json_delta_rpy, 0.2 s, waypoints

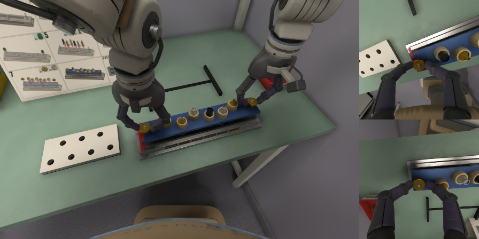R 396 -190 943, 1 0 -100, -17 99 0, 20, tips 0 -19 145, 0 18 145. L 315 81 944, 0 7 -100, -5 -100 -7, 21, tips 0 19 145, 0 -19 146. Base. Head 0 55. Camera 102 0 1280, 57 0 -82, 0 -100 0

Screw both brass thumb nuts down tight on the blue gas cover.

{"right": {"position": {"x": -0.1, "y": 0.1, "z": 0.2}, "rotation": {"roll": 0.0, "pitch": 0.1, "yaw": -30.0}, "grip": 0.05, "thumb": {"thumb_x": 0.0, "thumb_y": 25.0, "thumb_z": -12.0}, "index": {"index_x": 0.0, "index_y": -36.9, "index_z": -21.0}}, "left": {"position": {"x": 0.4, "y": 0.0, "z": 0.2}, "rotation": {"roll": 0.0, "pitch": 0.1, "yaw": -30.0}, "grip": 0.05, "thumb": {"thumb_x": 0.0, "thumb_y": -14.0, "thumb_z": -5.0}, "index": {"index_x": 0.0, "index_y": 22.2, "index_z": -9.0}}, "base": {"forward": 0.4, "left": 0.2, "turn_left": 0.0}}
